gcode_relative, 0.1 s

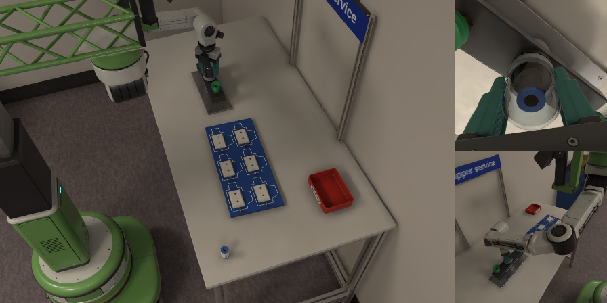R 653 400 114, 0 0 -100, 77 -64 0, 51. Base. Camera 395 -985 1348, 14 60 -79, 96 -27 -4

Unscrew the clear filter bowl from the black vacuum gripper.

G91 G1 X0.0 Y0.0 Z0.0 A-0.2 B0.1 C12.4 S41.4
